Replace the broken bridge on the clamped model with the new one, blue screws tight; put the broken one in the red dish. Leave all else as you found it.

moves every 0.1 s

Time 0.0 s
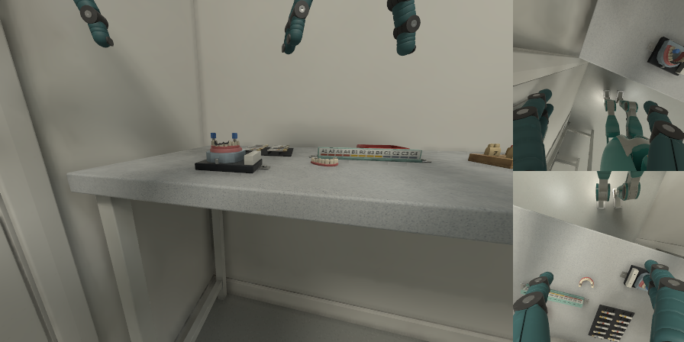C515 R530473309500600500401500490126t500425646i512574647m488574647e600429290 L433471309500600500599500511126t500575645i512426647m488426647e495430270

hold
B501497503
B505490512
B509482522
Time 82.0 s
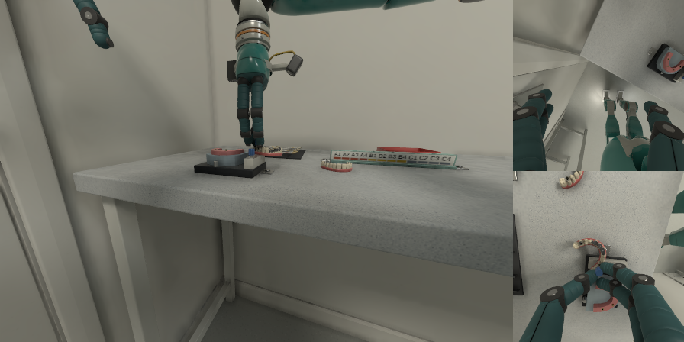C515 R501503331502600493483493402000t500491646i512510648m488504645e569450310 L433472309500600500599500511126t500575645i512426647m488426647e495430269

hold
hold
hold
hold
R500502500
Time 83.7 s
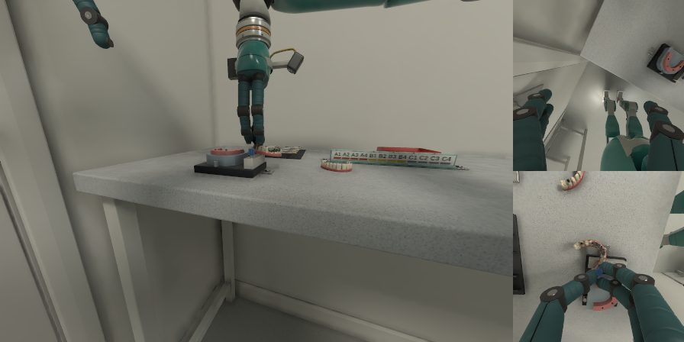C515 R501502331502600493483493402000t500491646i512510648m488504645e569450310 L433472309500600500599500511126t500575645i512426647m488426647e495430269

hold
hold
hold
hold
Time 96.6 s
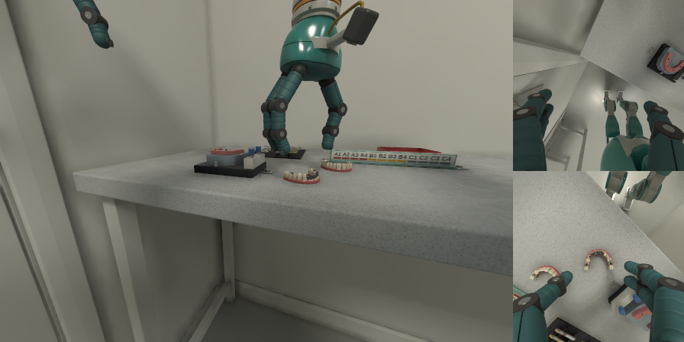C515 R520504315500600500409500459073t500454645i512545647m488545647e593445301 L433472309500600500599500511126t500575645i512426647m488426647e495430269

R499517499t500506500i500496500m500496500
R500519499500501500500t500502500i500499500m500499500
R500516500t500505500i500496500m500496500
R500513500t500498500i500501500m500501500
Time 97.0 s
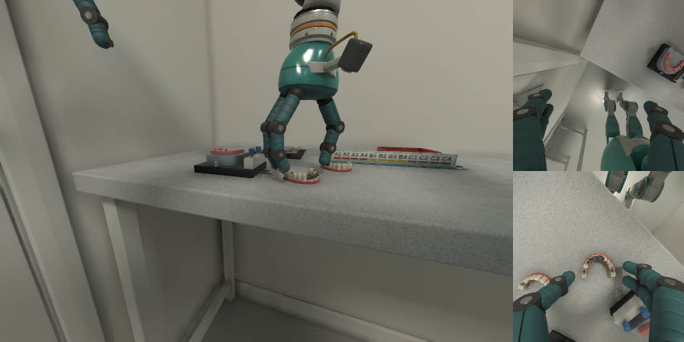C515 R520512315500600500408500460067t500458645i512542647m488542647e592448302 L433472309500600500599500511126t500575645i512426647m488426647e495430269

R500509499
R500505500i500501500
Rt500499500m500501500
R500500500
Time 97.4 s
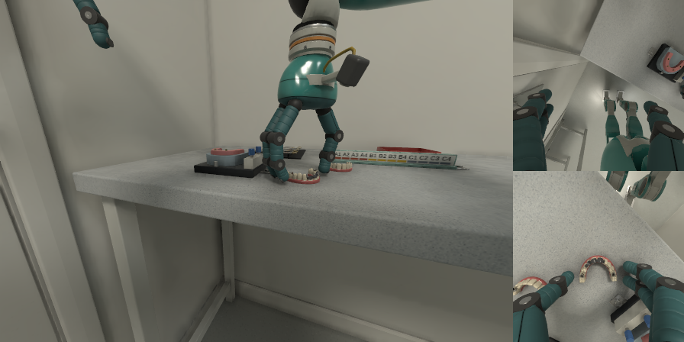C515 R520514315500600500408500460069t500456645i512543647m488543647e592450303 L433472309500600500599500511126t500575645i512426647m488426647e495430269

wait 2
R500501500
R500502500
R500503500
R500503500
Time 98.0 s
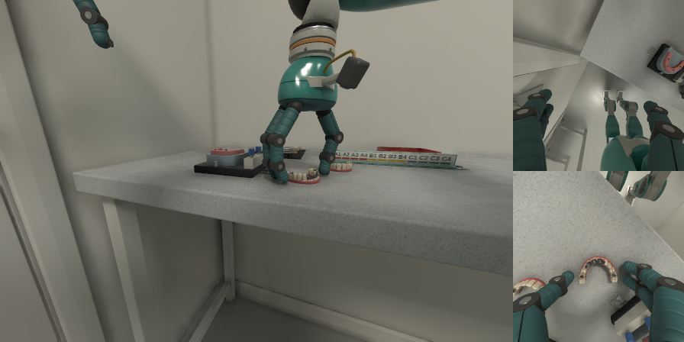C515 R520515315500600500408500460069t500456645i512543647m488543647e592450303 L433472309500600500599500511126t500575645i512426647m488426647e495430269

R500502500
R500500500
hold
hold
hold
Ri500501499
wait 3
R500499500t500505500i500495500m500495500
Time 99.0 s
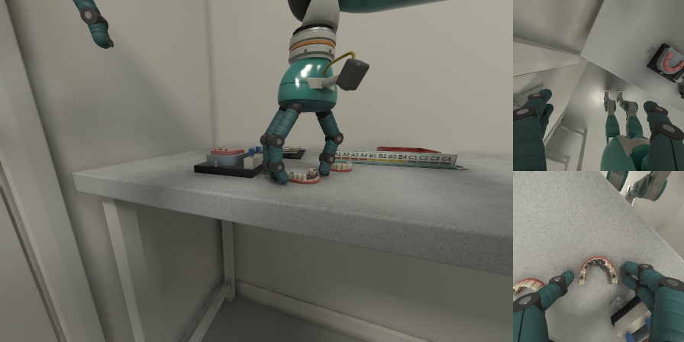C515 R520515315500600500408500460070t500456645i512543646m488543647e592450303 L433472309500600500599500511126t500575645i512426647m488426647e495430269

hold
Rt500505500i500494501m500495500
Rt500505500i500495501m500495500
Rt500505500i500495500m500495500
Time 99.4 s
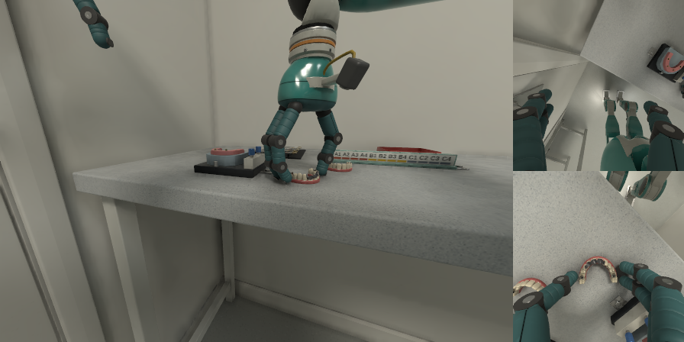C515 R520515315500600500408500460057t500462646i512537647m488537647e592450303 L433472309500600500599500511126t500575645i512426647m488426647e495430269

Rt500505500i500495500m500495500
Rt500505500i500495500m500495500
Rt500500499i500495500m500499500
Rt500499500i500495500
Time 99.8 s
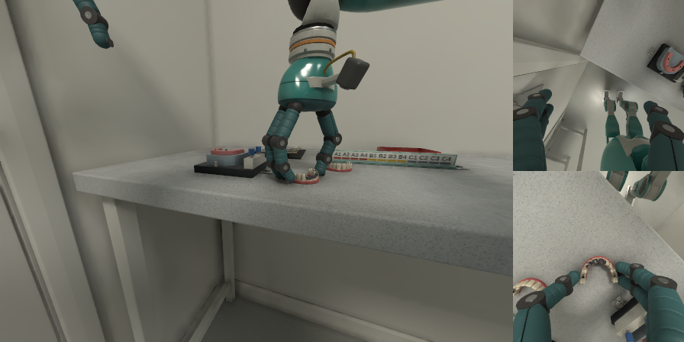C515 R520515315500600500408500460051t500465646i512532647m488535647e592450303 L433472309500600500599500511126t500575645i512426647m488426647e495430269

Ri500495500
Ri500495500
Ri500495500
Rt500504499i500499499m500497499
Rt500508499i500497499m500495499
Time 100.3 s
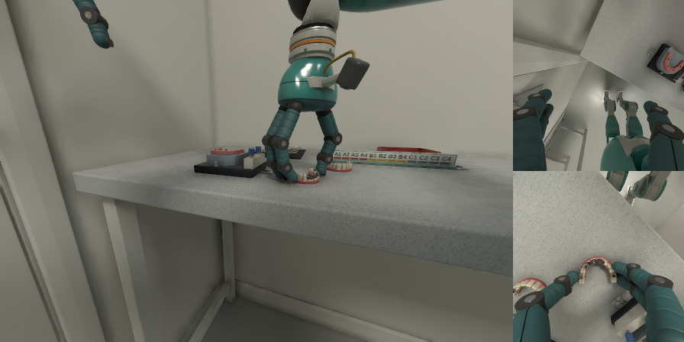C515 R520515315500600500408500460050t500464645i512528647m488534646e593450303 L433472309500600500599500511126t500575645i512426647m488426647e495430269

Rm500495499
Rt500507499i500495499
Rt500507499i500494499m500494500
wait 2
R500494500m500495499
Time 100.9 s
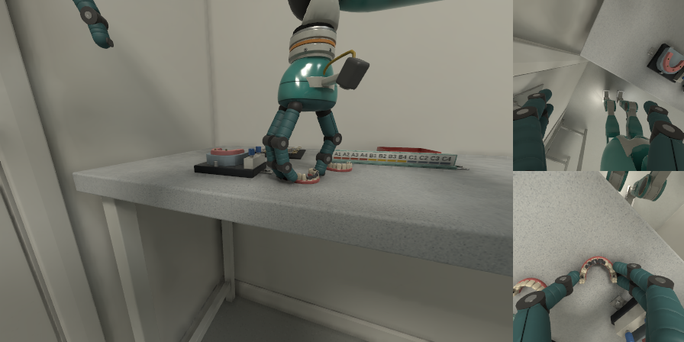C515 R520515315500600500408500460048t500465645i512528647m488533647e593450303 L433472309500600500599500511126t500575645i512426647m488426647e495430269

R500485500
R500471501
R502462501
R506460504
